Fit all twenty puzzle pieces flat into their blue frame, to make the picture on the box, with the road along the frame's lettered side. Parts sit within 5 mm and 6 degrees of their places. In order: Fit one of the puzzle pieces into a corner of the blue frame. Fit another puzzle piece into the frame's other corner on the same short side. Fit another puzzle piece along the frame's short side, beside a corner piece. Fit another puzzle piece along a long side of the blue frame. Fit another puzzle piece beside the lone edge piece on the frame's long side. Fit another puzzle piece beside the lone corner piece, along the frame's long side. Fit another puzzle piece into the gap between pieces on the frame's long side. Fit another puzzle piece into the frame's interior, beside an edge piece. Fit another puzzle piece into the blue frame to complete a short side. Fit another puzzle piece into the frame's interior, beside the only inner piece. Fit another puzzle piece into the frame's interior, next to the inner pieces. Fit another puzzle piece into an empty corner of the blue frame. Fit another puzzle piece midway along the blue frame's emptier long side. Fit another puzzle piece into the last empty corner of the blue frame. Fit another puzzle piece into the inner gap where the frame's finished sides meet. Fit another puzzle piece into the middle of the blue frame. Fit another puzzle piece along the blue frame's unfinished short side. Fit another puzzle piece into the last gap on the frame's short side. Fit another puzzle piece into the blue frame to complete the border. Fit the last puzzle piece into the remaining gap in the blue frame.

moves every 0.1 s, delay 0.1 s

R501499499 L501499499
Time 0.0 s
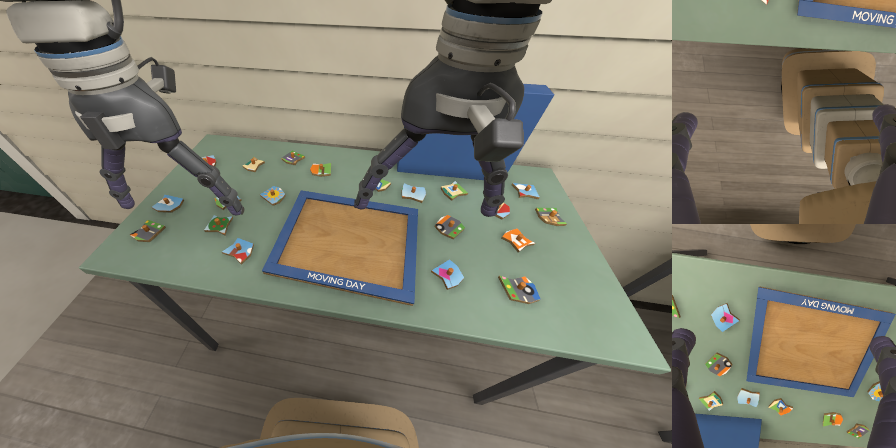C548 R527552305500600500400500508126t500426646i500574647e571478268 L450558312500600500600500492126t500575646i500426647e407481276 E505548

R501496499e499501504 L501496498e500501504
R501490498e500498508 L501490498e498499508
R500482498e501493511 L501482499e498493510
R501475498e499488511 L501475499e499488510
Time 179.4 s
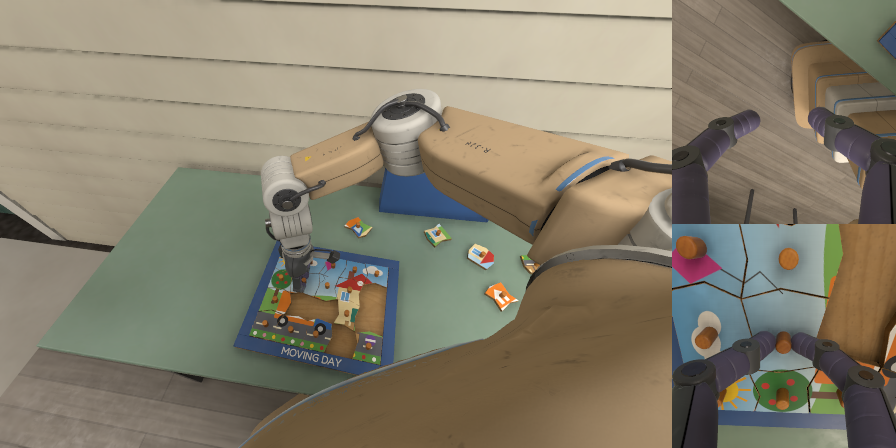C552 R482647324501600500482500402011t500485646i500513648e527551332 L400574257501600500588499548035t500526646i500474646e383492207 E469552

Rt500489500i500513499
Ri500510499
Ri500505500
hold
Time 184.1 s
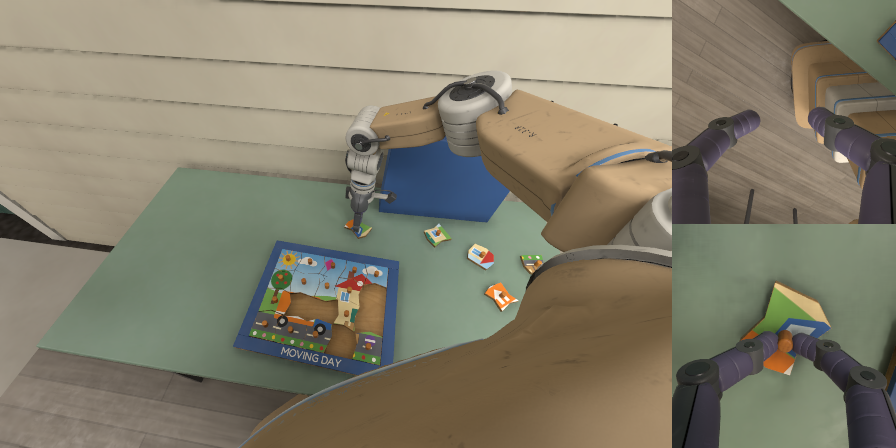C552 R518649369500600500476500403008t500488646i500512647e553549340 L400574257501600500588499548035t500526646i500474646e383492206 E469552

hold
hold
R501492499
R501486497
R498479492500498500500
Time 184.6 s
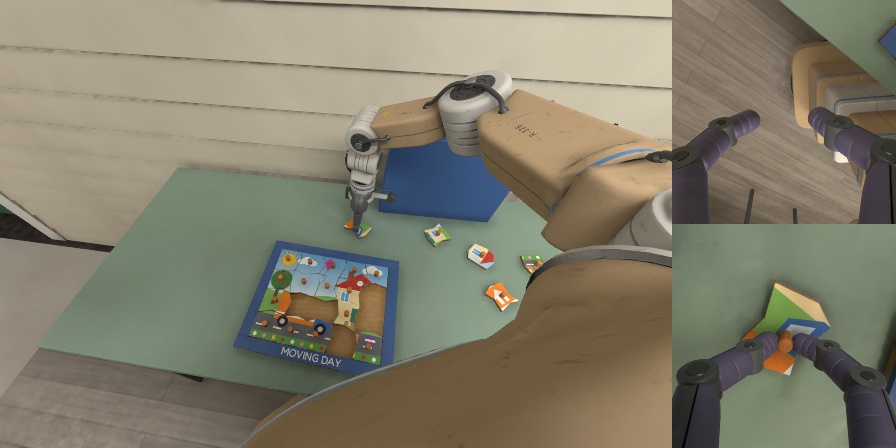C552 R518648369500600500476500403008t500488646i500512647e553549340 L400574257501600500588499548035t500526646i500474646e383492206 E469552

R495476483500495499500
R488476468500490500500
R483481454500487500500
R480489446499484499500e492494500
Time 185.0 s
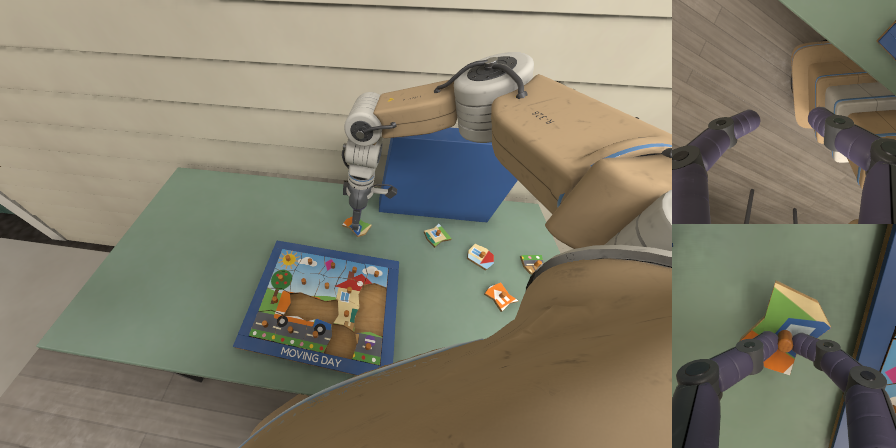C552 R515640363500600501483501401008t500488646i500512647e557543341 L400574257501600500588499548035t500526646i500474646e383492206 E469552

R478496443499483499500e483497499
R479500442499483500500
R479499442499483500500
R480499444499483500500
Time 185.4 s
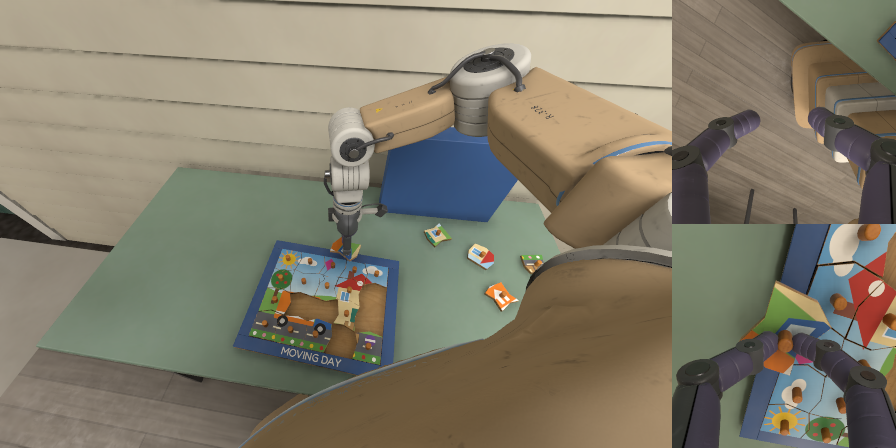C552 R506637340500600501507501400008t500488646i500512647e553541341 L400574257501600500588499548035t500526646i500474646e383492206 E469552

R479499444499483500500
R479499444499483500500
R481500449500484500500e459499487
R487503462500488500500e465496487
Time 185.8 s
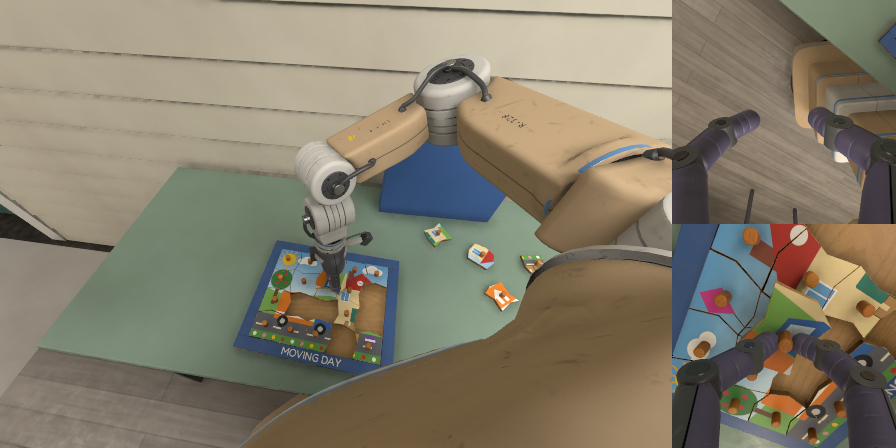C552 R497637317500600501531500405008t500488646i500512647e539544338 L400574257501600500588499548035t500526646i500474646e383492206 E469552

R492506474499492500500e476498490
R497505488e490503495
hold
R501499500
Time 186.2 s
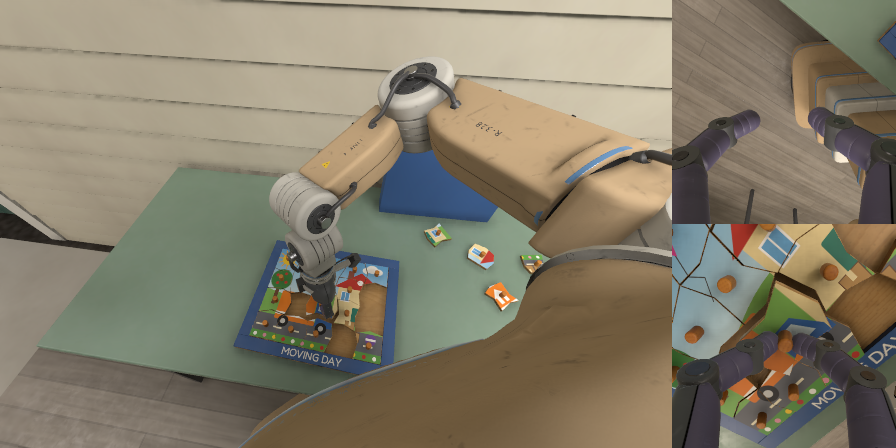C552 R493640306500600500542500409008t500488646i500512647e529543334 L400574258501600500588499548035t500526646i500474646e383492207 E469552

hold
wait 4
R502499500
hold
R501499500
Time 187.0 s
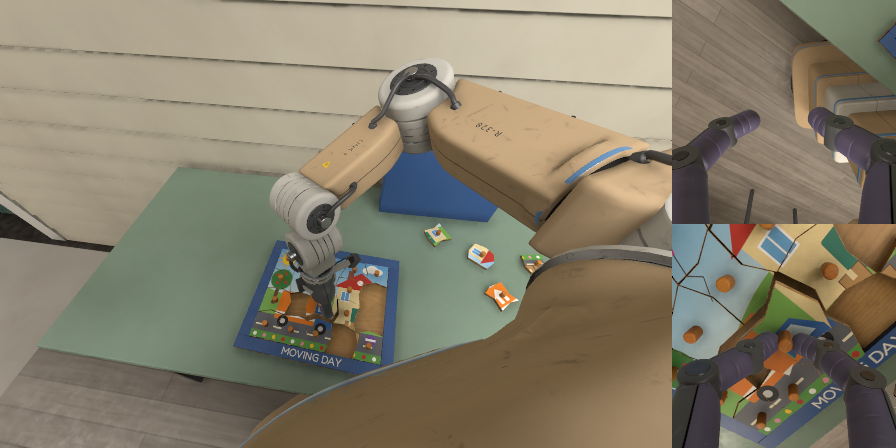C552 R493640306500600500542500409008t500488646i500512647e529543334 L400574257501600500588499548035t500526646i500474646e383492206 E469552

hold
R501500500
R501503500501499500500
R501504500
R501505499500499500500
R501505499
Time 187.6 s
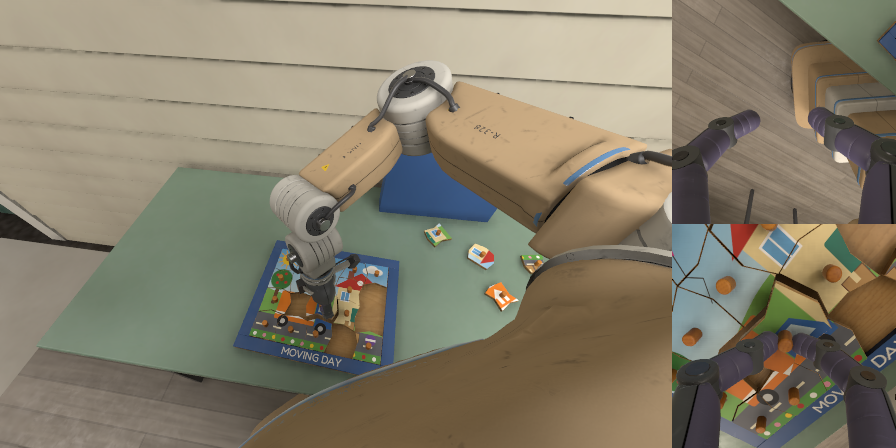C552 R493641306500600501543500410008t500488646i500512647e529544334 L400574257501600500588499548035t500526646i500474646e383492206 E469552

R501505499500499500500
R501505500
R501504500
R501504500
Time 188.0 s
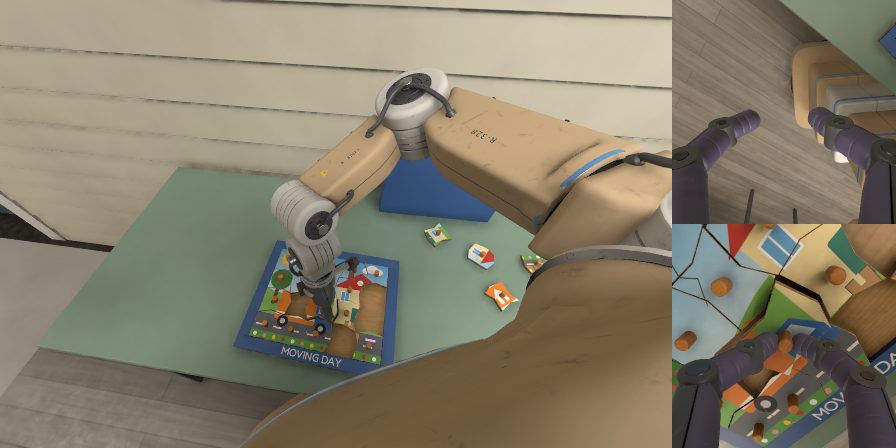C552 R493643306501600500544500410008t500488646i500512647e529546334 L400574257501600500588499548035t500526646i500474646e383492206 E469552

R502505499
R503505499
R504504499
R503502500
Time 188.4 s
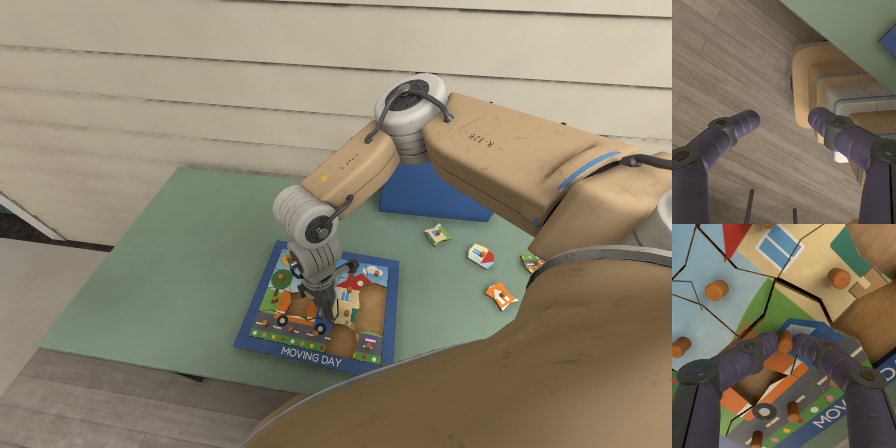C552 R493646306501600500544500410008t500488646i500512647e529548333 L400574257501600500588499548035t500526646i500474646e383492206 E469552

R502501499
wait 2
Rt500503499i500495499
Rt500501500i500499500
Rt500498500i500502500
Rt500496500i500504500
R501499500t500490499i500509499
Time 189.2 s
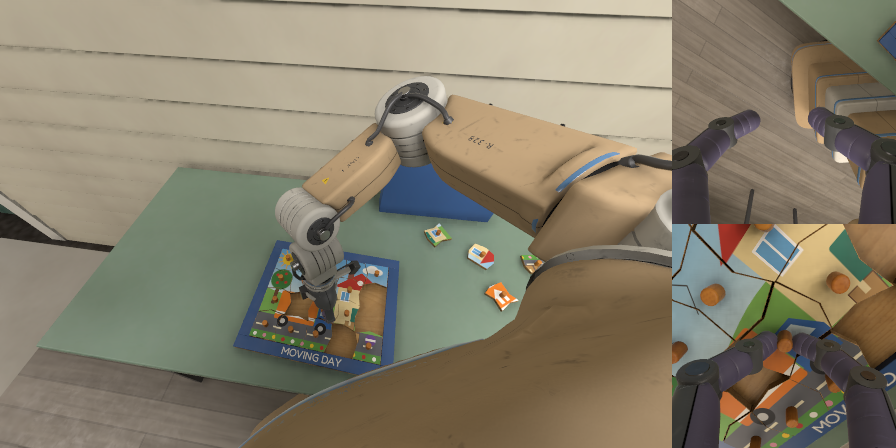C552 R494647306501600500544500410010t500487647i500513647e529548333 L400574257501600500588499548035t500526646i500474646e383492207 E469552

Rt500485499i500512499
Rt500489500i500509500
Rt500496500
hold
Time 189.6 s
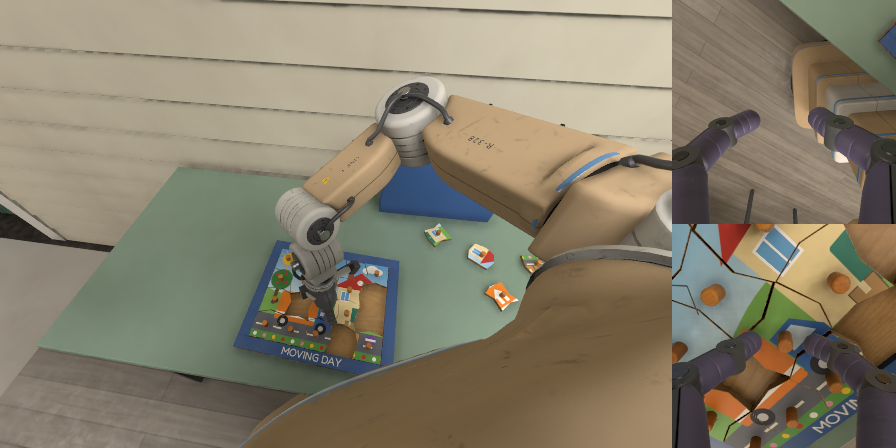C552 R494647306501600500544500410034t500474646i500524646e529549333 L400574257501600500588499548035t500526646i500474646e383492206 E469552

hold
Rt500501500
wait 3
R501495499
R501489499
R505482501500502501500
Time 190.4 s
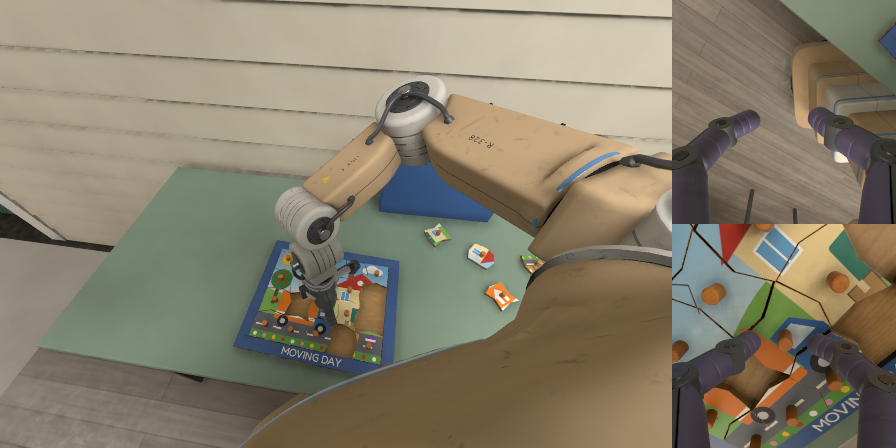C552 R494646306500600500544500410034t500474646i500525647e529548333 L400574257501600500588499548035t500526646i500474646e383492206 E469552

R512477503500505501500
R525478508499512500500
R542487514499520500500
R555495519500527500500
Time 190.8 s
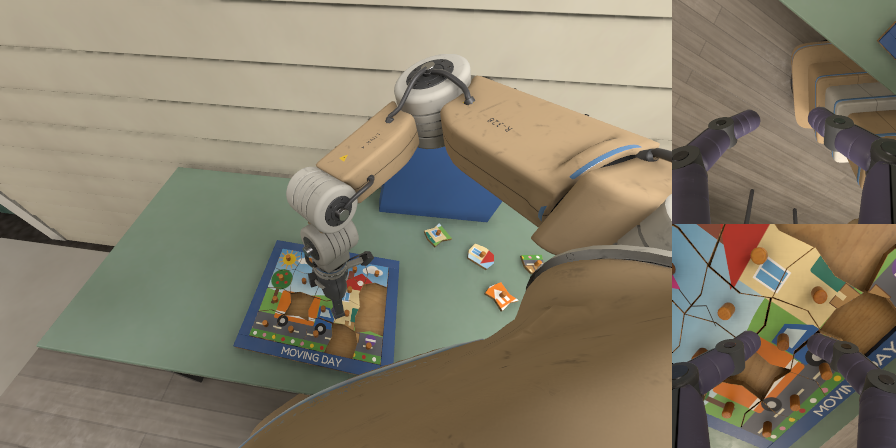C552 R501638309500600500533500405034t500474646i500525647e535543337 L400574258501600500588499548035t500526646i500474646e383492207 E469552

R560499521500530500500e563496511
R562500521500531500500
R562500521499531500500
R562500520499531499500
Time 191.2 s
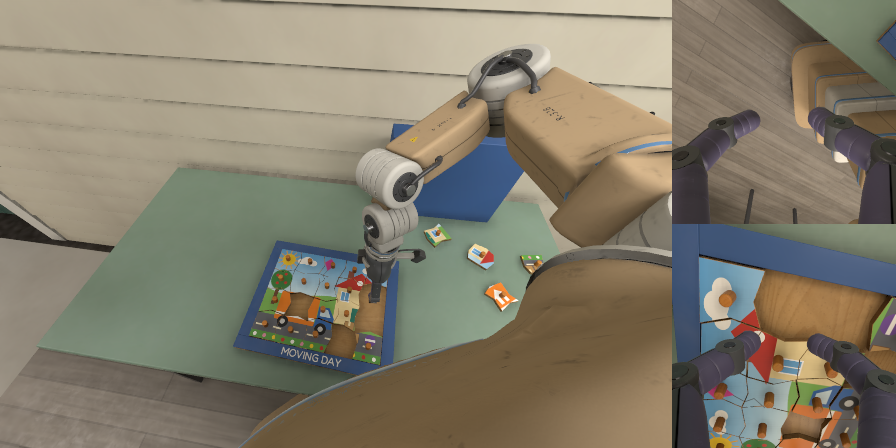C552 R525638317499600500491500400034t500474646i500525647e561542341 L400574257501600500588499548035t500526646i500474646e383492206 E469552

R562499521500532499500
R561499521500531499500
R561499521500531500500
R561499521500531500500
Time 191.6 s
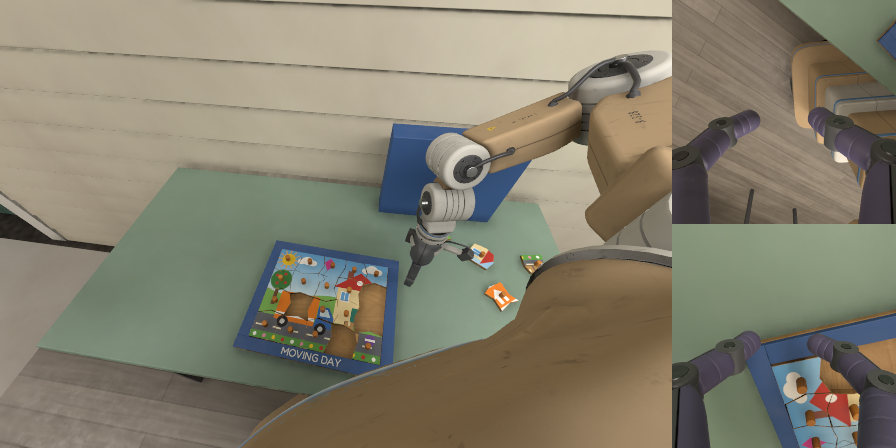C552 R550638326499600499448499414034t500474646i500525647e592541334 L400574258501600500588499548035t500526646i500474646e383492206 E469552

R561499521500531499500
R561499521500531499500
R561499521501531499500
R560499520501531499500
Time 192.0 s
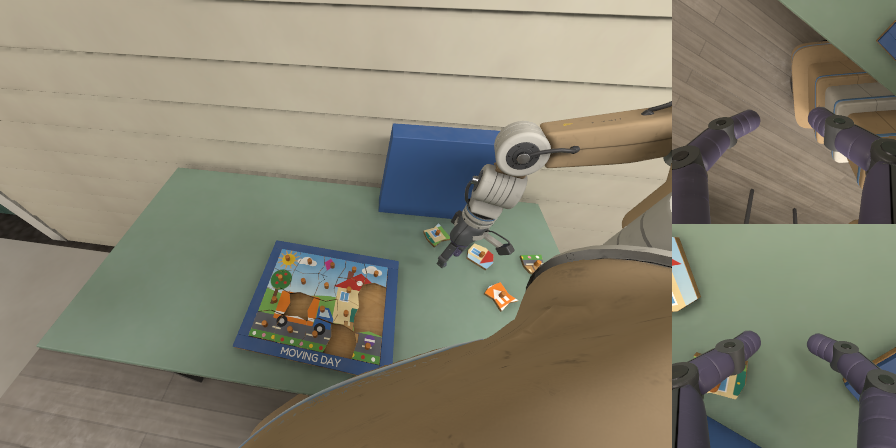C552 R575638335499600499416499445034t500474646i500525647e614540317 L400574258501600500588499548035t500526646i500474646e382492207 E469552

R558498520500530499500
R551498517500526499500
R535499511501518499500
R520499506501510499500
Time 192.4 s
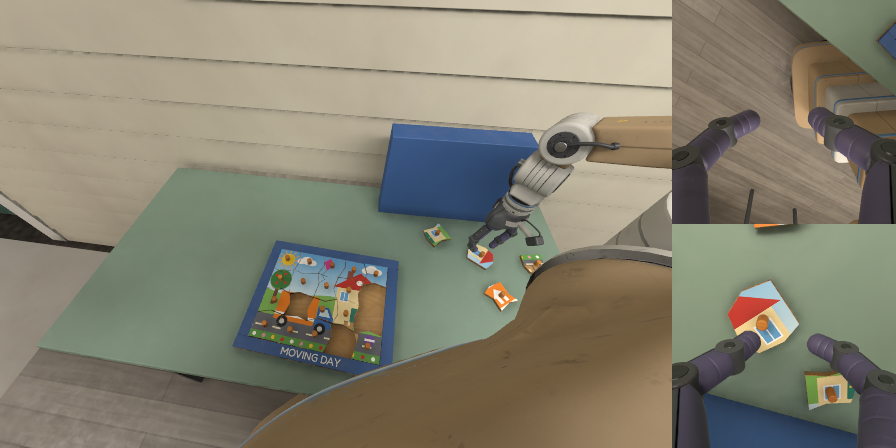C552 R597638343499600499402499482034t500474646i500525647e622539306 L400574258501600500588499548035t500526646i500474646e382492207 E469552

R508498502
hold
R500498499500500500500
hold
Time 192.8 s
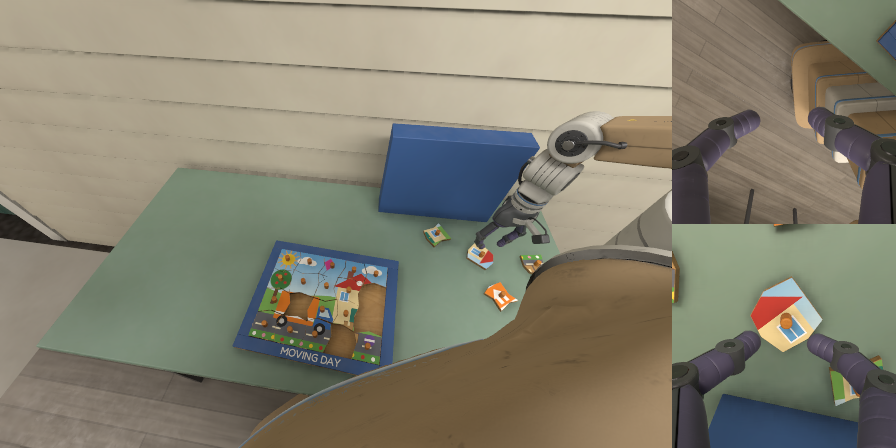C552 R601638344500600500401500487034t500474646i500525647e623539305 L400574258501600500587499548035t500526646i500474646e382492207 E469552

hold
R498509499501500499500t500505500i500495500
R497520499
R498523499t500505500i500495500
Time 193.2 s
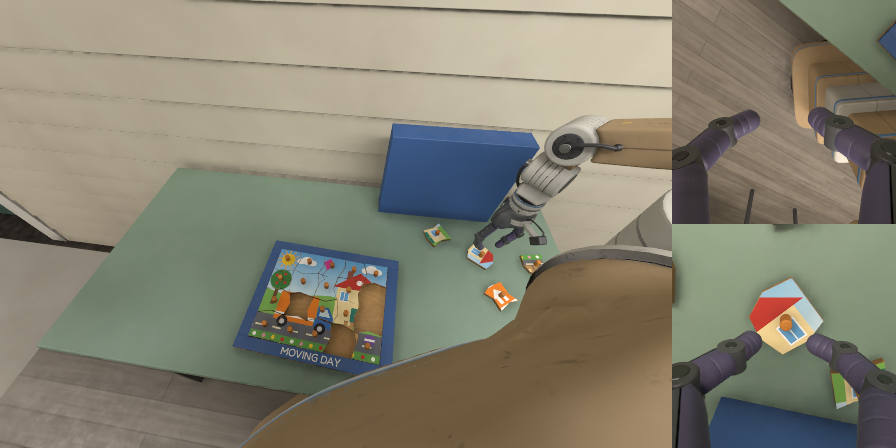C552 R600641344500600500401500488030t500477646i500523647e622539306 L400574258501600500588499548035t500526646i500474646e382492207 E469552

R499520499t500505500i500495500
R500513498t500505500i500495500
R499506498t500505500i500495500
Rt500505500i500495500
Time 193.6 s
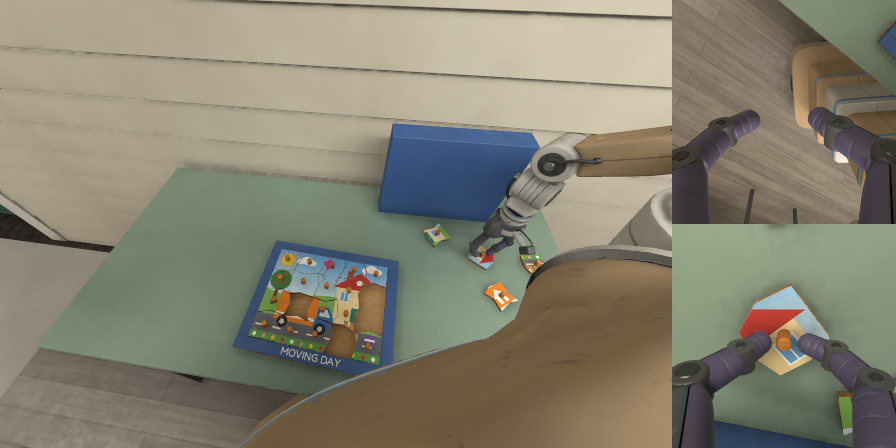C552 R600649344500600500401500488018t500483646i500517647e619540310 L400574258501600500588499548035t500526646i500474646e382492207 E469552

R500499499t500505500i500495500
Rt500505500i500495500
Rt500505500i500499500
Rt500502499i500495498
Rt500503498i500492497
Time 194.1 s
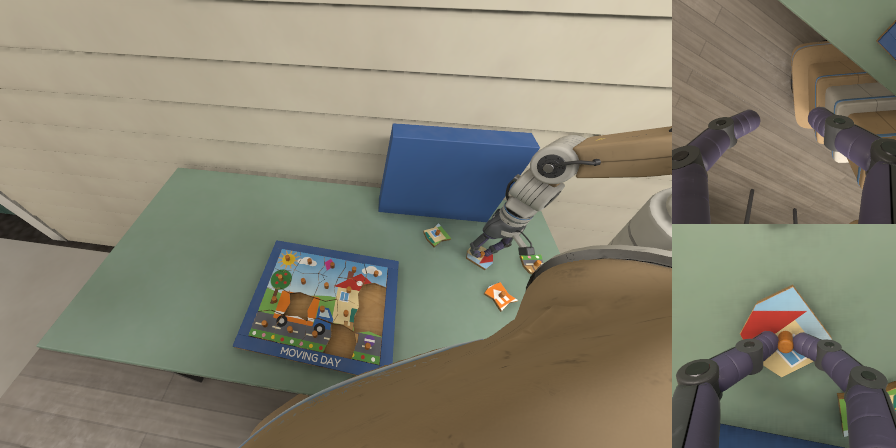C552 R600649344500600500401500488009t500488647i500514647e619540310 L400574258501600500588499548035t500526646i500474646e382492207 E469552

hold
R499498499500501500500t500505498i500491497
hold
Rt500506498
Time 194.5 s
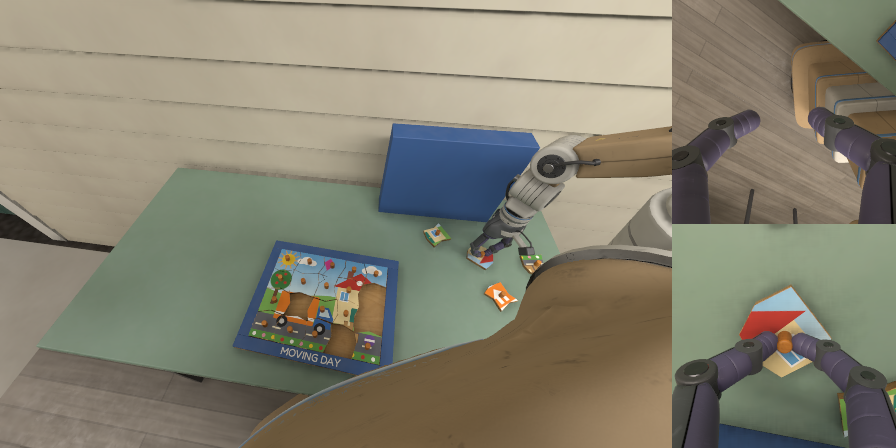C552 R600649344500600500401500488008t500488646i500512647e619540310 L400574258501600500588499548035t500526646i500474646e382492207 E469552

hold
hold
R499498498
hold
hold
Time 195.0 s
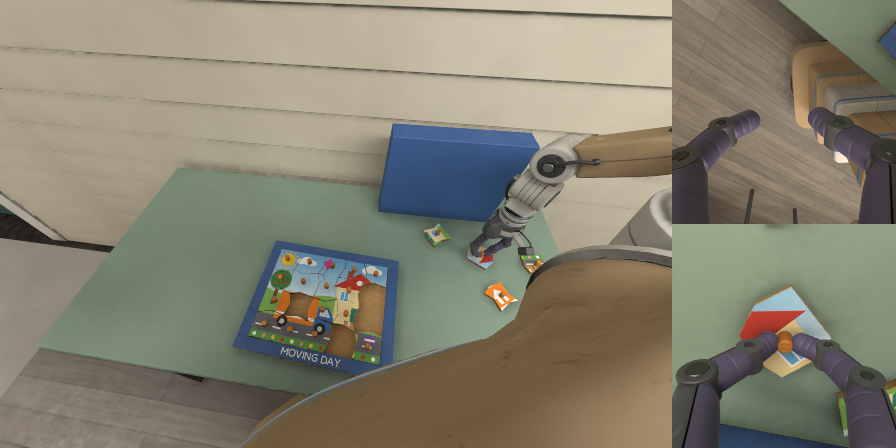C552 R600649344500600500401500489008t500488646i500513647e619540310 L400574258501600500588499548035t500526646i500474646e382492207 E469552

hold
R500492499
R499486498500499500500
R494479496500495500500
R485475493500489500500
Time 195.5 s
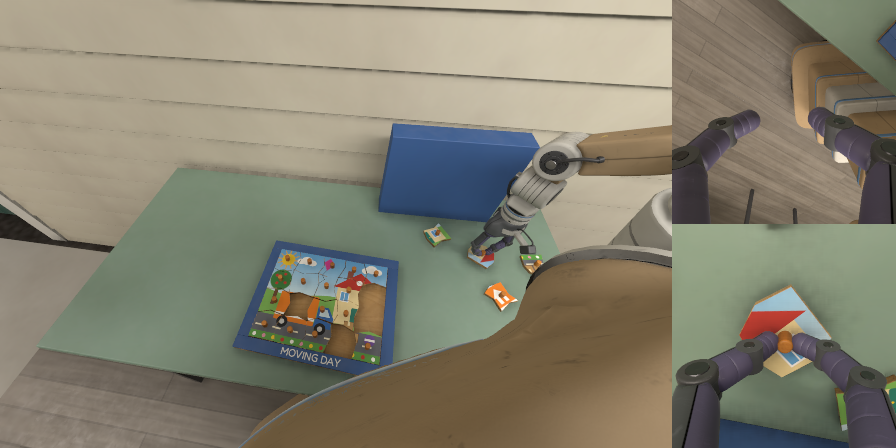C552 R600647344500600500401500488008t500488646i500513647e620540309 L400574258501600500588499548035t500526646i500474646e382492207 E469552

R472477488500478500500
R460482484500468500500
R454491481500464500500
R451496480499461500500
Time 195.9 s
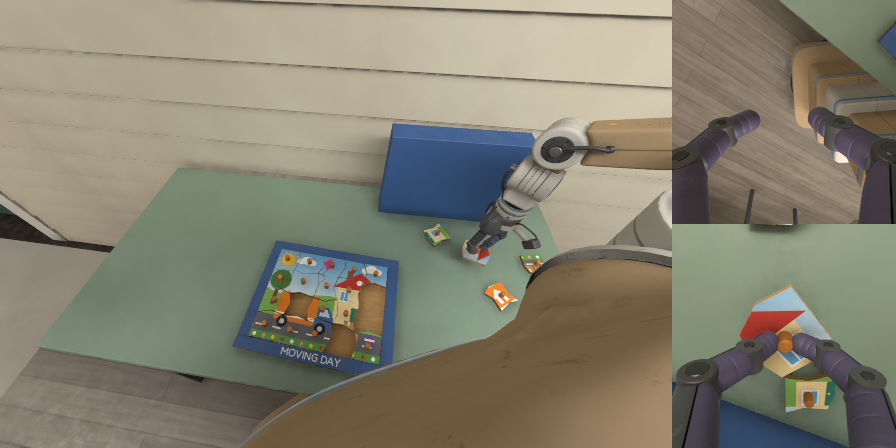C552 R589638340500600501408500461008t500489646i500513647e621539308 L400574258501600500588499548035t500526646i500474646e382492207 E469552

R451498479499461500500
R450498479500460500500e473503532
R452499479500461500500e467501534
R451498480500461500500e459501536
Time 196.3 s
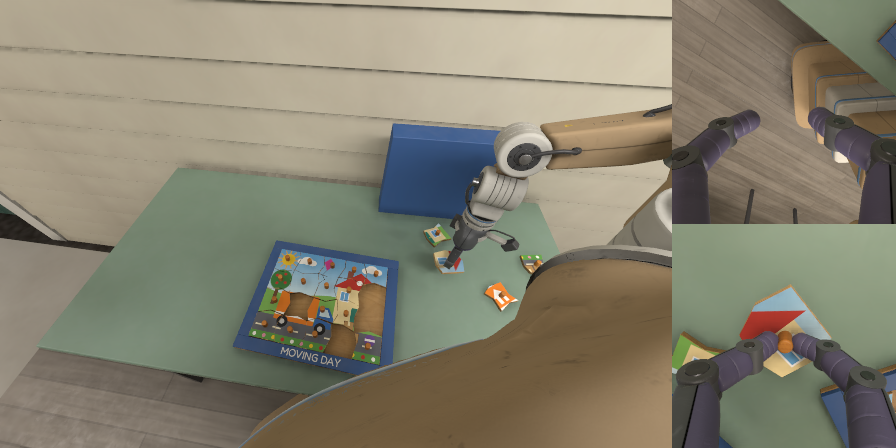C552 R569638332500600500443501418008t500489646i500513647e613540319 L400574258501600500588500548035t500526646i500474646e382492207 E469552

R450498479499461500500e452502536
R451499479499462500500
R452499479500461500500
R451498479500460501500
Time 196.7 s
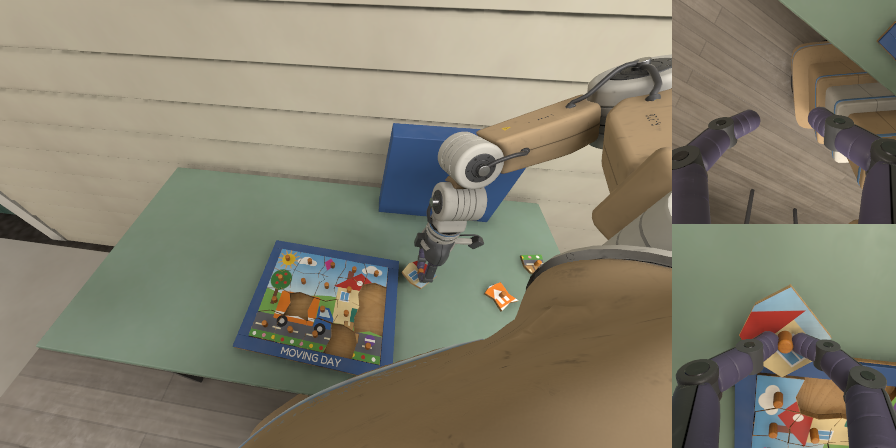C552 R549637324501600500495500400008t500489646i500513647e594541333 L400574258501600500588500548035t500526646i500474646e383492207 E469552

R452498480499462501500
R455499481499464500500
R467503486500473500500
R479505491500483501500
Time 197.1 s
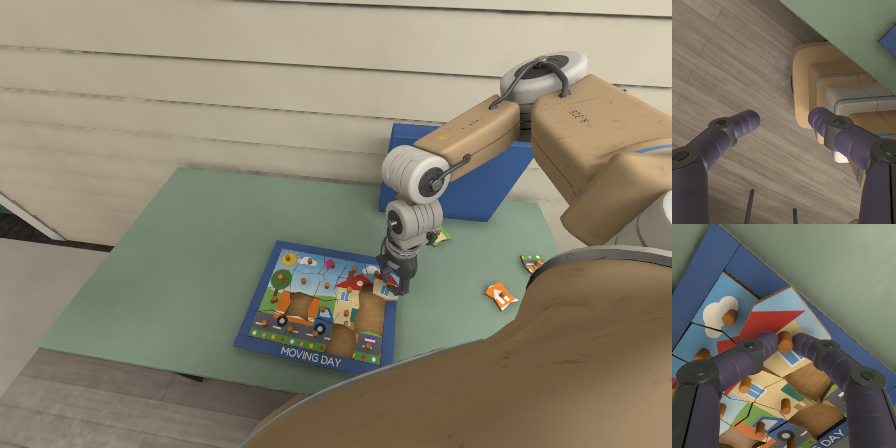C552 R530637316500600500549500413008t500489646i500513647e569543341 L400574258501600500588499548035t500526646i500474646e383492207 E469552

R490504495500492501500
hold
hold
hold
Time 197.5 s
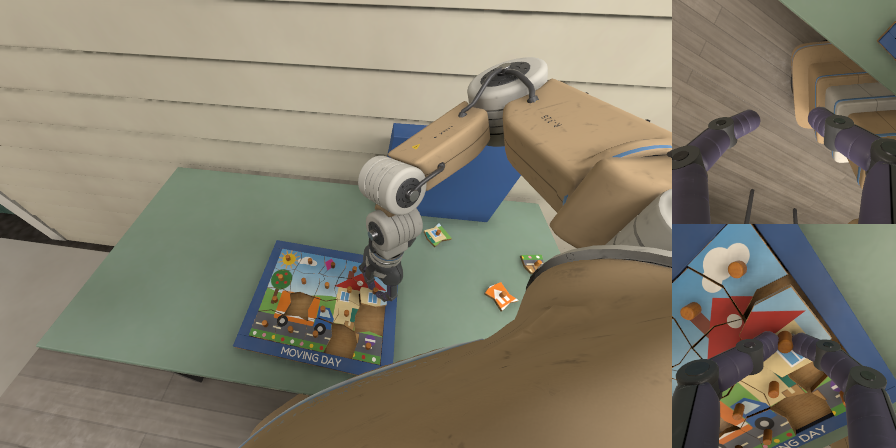C552 R524639314500600500562500422008t500489646i500513647e562545341 L400574257501600500588499548035t500526646i500474646e383492206 E469552

hold
R501499499
R502499500
hold
hold
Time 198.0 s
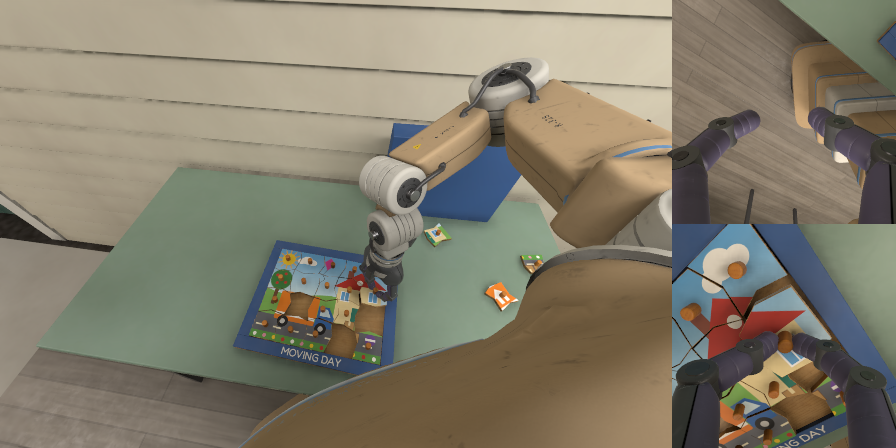C552 R524639314500600500562500421008t500489646i500513647e563545341 L400574258501600500588499548035t500526646i500474646e383492206 E469552

hold
R500500499
R500503499
R500505500
R501505500
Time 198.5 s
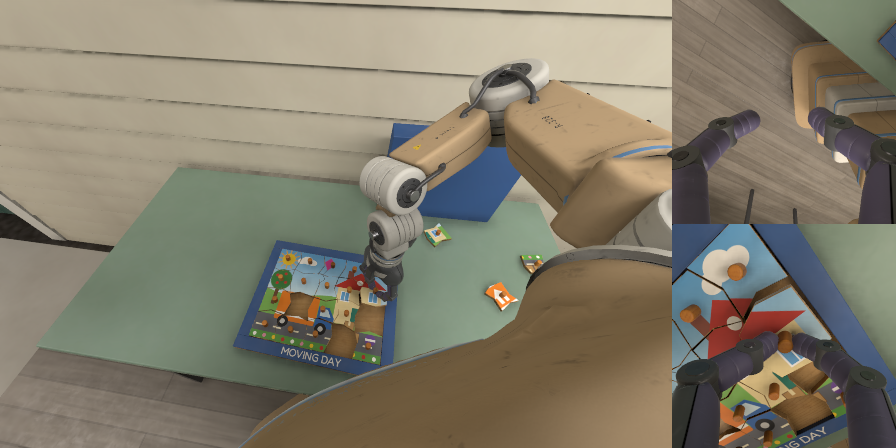C552 R524640314500600500562500421008t500489646i500513647e563546341 L400574258501600500588499548035t500526646i500474646e383492206 E469552

R501504500
R500504500
R500504500
R500505499
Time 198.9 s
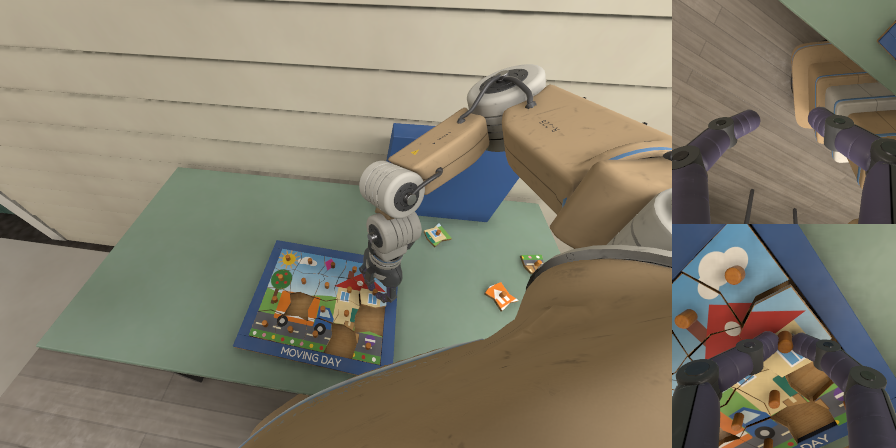C552 R524642315500600500562500421008t500489646i500513647e563548341 L400574258501600500588499548035t500526646i500474646e383492206 E469552

R501505499
R501505500
R500504501500501500500
R500504501
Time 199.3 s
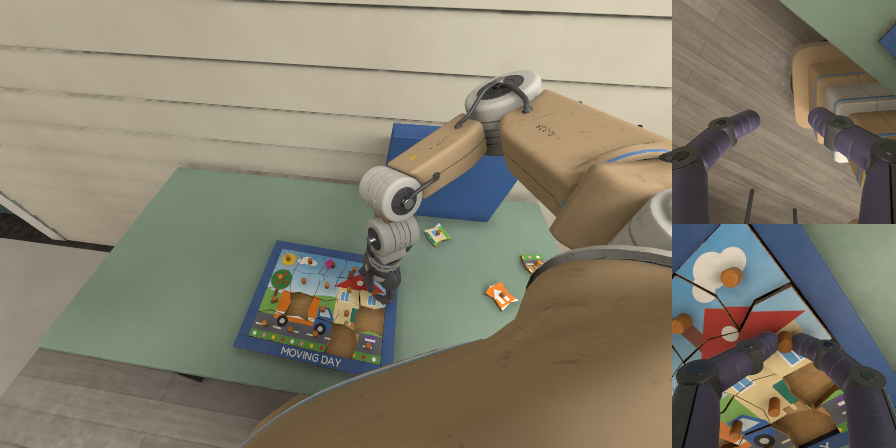C552 R524645315500600500562500421008t500489646i500513647e563549340 L400574258501600500588499548035t500526646i500474646e383492206 E469552

R500503500
R501502499
hold
hold
